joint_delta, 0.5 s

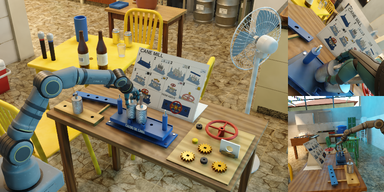R joints 10 33 -11 77 27 37 -35, 618 -136 126, 0 -2 -100, 100 1 0, 47, tips 13 8 105, 18 67 105, 3 67 105. Torso joints 474. Base. Camera -473 -908 985, 72 46 -52, 54 -84 0

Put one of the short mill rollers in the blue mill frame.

R503503506512505484492485t503537490i499475494m501486496 B500500500
